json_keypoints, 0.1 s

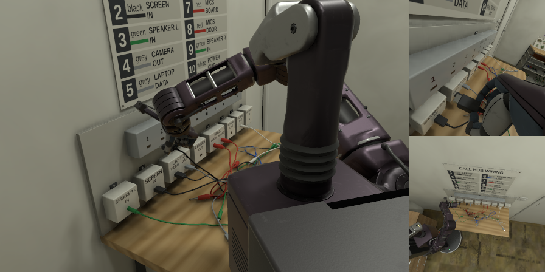R 481 124 1074, 26 29 -92, 75 -67 0, 8, tips 13 24 91, 15 53 93, 6 38 53, -9 36 47, -18 36 42. Base. Camera -246 182 1422, 90 -18 -40, -22 -98 -5
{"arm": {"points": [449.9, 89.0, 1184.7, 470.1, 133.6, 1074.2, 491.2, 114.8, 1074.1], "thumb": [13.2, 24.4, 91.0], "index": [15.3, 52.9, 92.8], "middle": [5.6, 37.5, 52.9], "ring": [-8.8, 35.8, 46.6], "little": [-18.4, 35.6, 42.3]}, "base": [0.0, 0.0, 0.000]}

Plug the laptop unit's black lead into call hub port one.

{"arm": {"points": [456.6, 103.7, 1173.6, 485.7, 144.0, 1063.9, 499.3, 129.3, 1063.9], "thumb": [17.5, 48.2, 75.8], "index": [20.2, 28.8, 74.7], "ring": [-9.0, 36.0, 46.5], "little": [-17.8, 34.9, 42.9]}, "base": [0.1, 0.1, 0.000]}
